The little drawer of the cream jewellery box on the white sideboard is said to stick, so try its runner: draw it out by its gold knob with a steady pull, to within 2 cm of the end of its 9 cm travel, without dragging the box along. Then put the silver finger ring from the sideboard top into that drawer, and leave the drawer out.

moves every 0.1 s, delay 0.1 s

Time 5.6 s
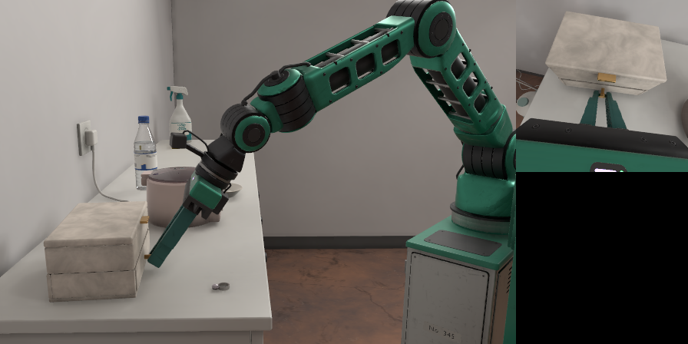C512 R457580442443582493488500599017e583475481

R513499500
R514499500
R514499501
R514499501e502497502
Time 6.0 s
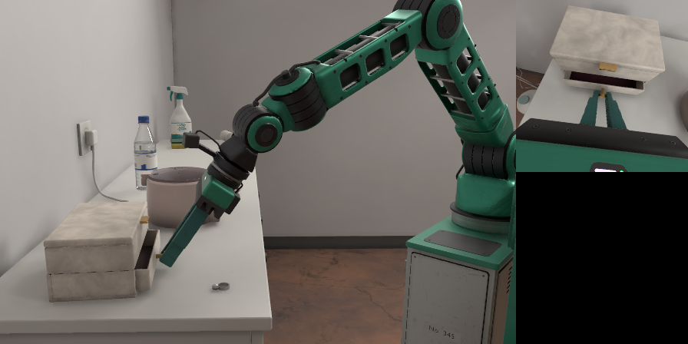C512 R462580442443582493488500599017e586471482

R514499501
R514499501
R513499501
R513499501
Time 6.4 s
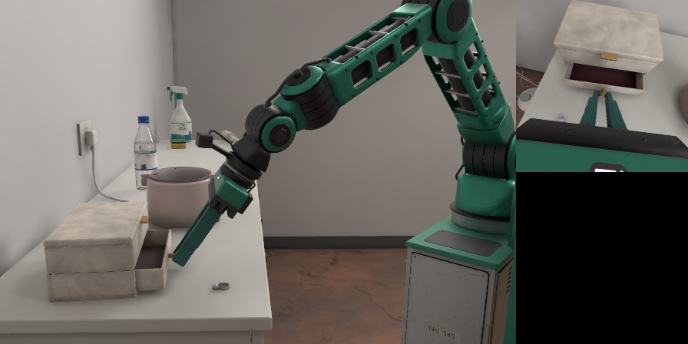C512 R467580443443582493488501599017e590468482

R513499501
R514499501
R514499501
R512499500
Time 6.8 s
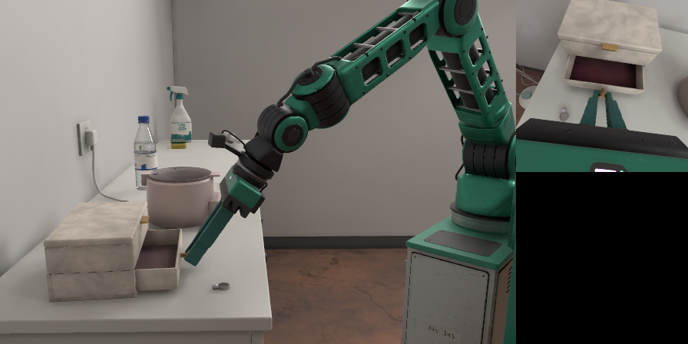C512 R473580444443582493488501599017e593465482

R510499500
R506499500
hold
hold
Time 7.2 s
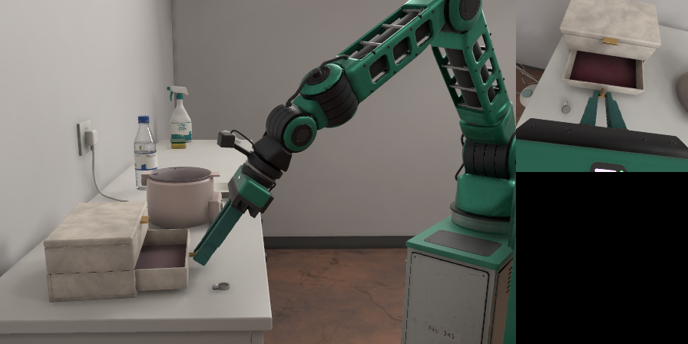C512 R475580444443582493488501599017e594464483

R501499499501500500515
hold
hold
hold
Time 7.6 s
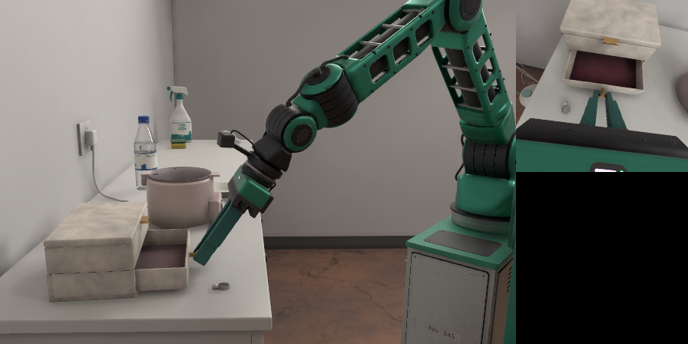C512 R475580444443582493488500599017e594464483

hold
hold
R502498500
R505493500
